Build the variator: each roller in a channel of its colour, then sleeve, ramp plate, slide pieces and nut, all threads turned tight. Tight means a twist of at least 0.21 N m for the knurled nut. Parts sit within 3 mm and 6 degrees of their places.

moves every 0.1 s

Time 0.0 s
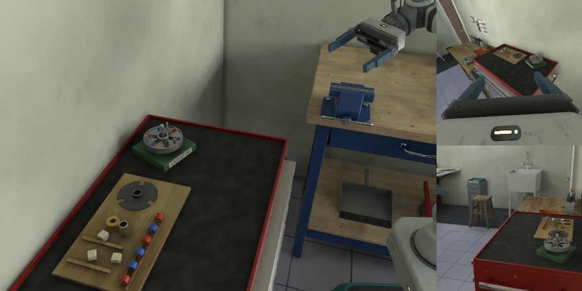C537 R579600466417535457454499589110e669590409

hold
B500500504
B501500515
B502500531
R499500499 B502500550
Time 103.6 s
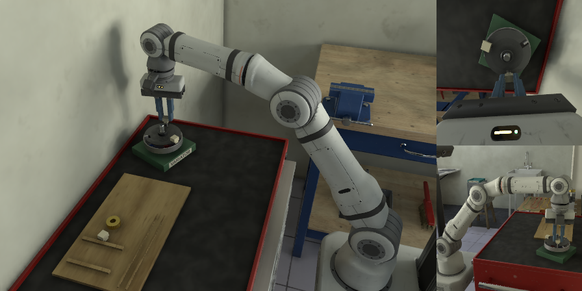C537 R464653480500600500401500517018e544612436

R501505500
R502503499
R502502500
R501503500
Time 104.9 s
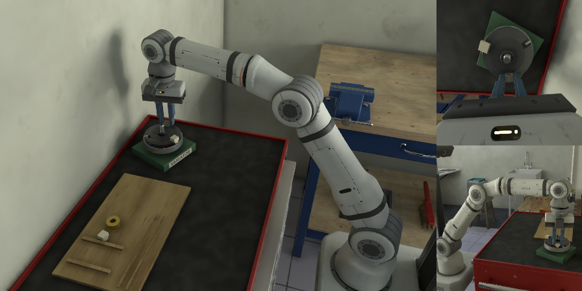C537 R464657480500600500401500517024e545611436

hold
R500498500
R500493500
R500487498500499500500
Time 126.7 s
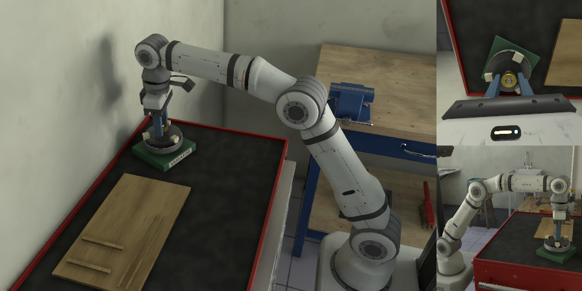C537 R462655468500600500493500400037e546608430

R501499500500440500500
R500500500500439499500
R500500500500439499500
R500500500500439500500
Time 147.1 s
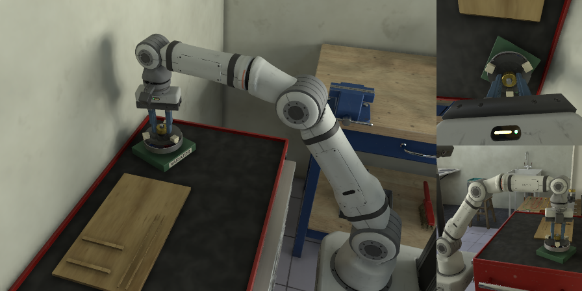C537 R462655468500600499401500513031e546608430

R500498500501559499500
R500498500501560499500
R500499500501559500500
R500499500500549500500
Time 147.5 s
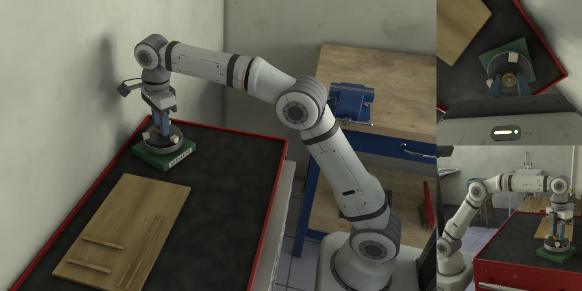C537 R462655468500600500444500583031e546609430

R501499500500536500500
R501499500500521500500
hold
hold
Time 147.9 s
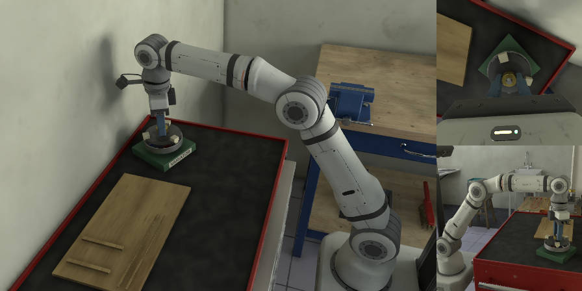C537 R462655468500600500484500599031e546609430

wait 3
R501499499
hold
R501498499
hold
hold
R501498499500512500500
R501498499500521500500
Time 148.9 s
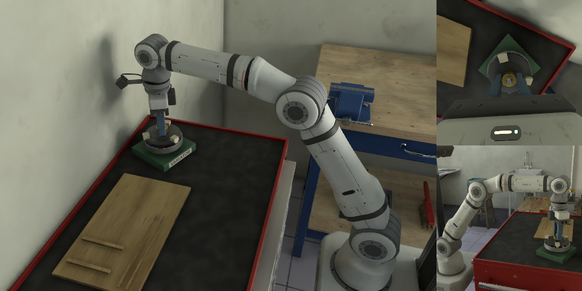C537 R462655468500600500490500599031e546608430

R501498499500517500500
hold
R501499499500503500500
hold
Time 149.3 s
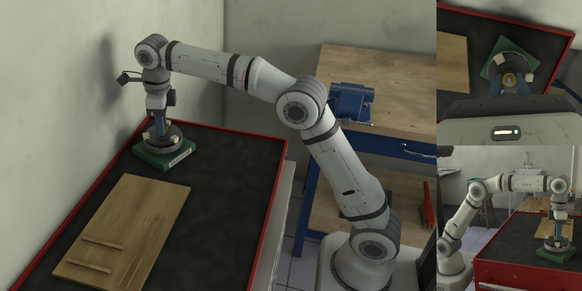C537 R462655468500600500504500600030e546608430

hold
R500499499500501500512
hold
hold
hold
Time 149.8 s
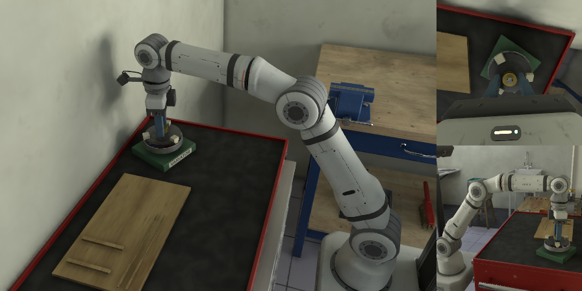C537 R462654468500600500504500600043e546608430

hold
hold
R501498500
R501488500
R501475500500500502500
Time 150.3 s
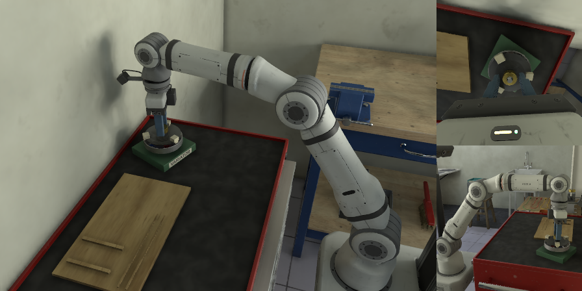C537 R462653468500600500505500600042e546609430

R505464498500499509500
R511459495500498517500
R517460493500498525500
R518467493500497529518
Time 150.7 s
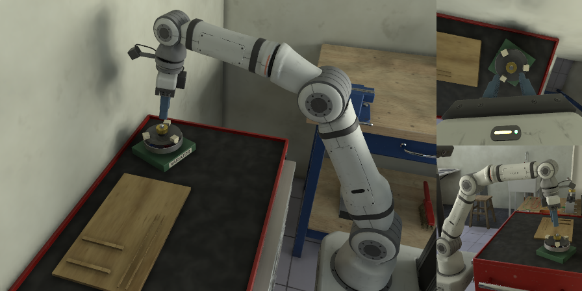C537 R466637466478598500503500600042e560600425

R518475493500497529500
R516481493500498526500
R511488495500498520500
R508493497500498514500
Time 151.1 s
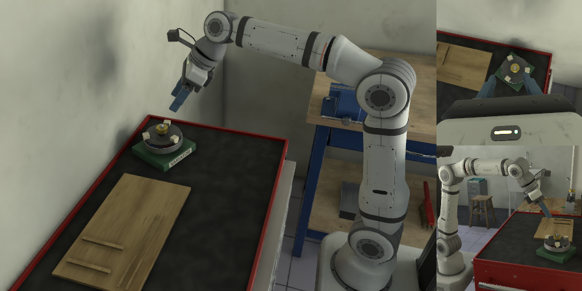C537 R472629464446584499499500600060e584591415

R504498498500499507500
hold
hold
hold
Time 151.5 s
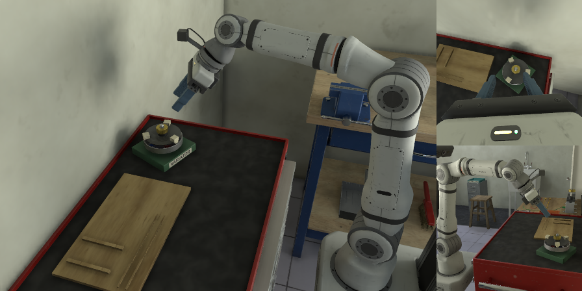C537 R474628463439579499498500600060e587590413

hold
hold
hold
hold
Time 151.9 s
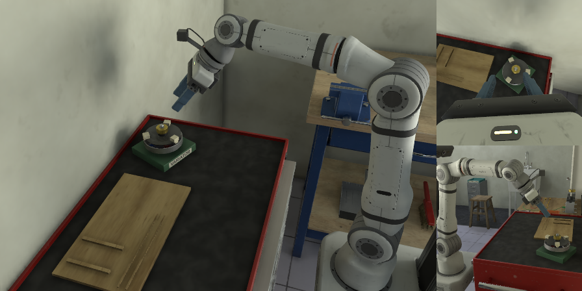C537 R474628463439579499498500600060e587590413

hold
hold
hold
hold
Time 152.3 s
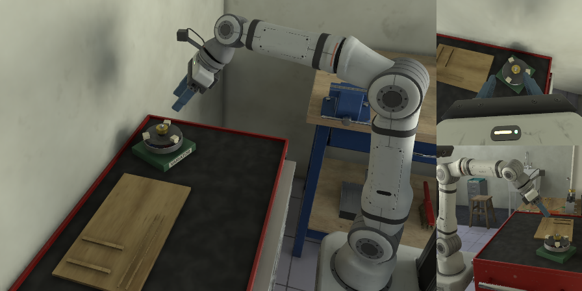C537 R474628463439579499498500600060e587590413

done
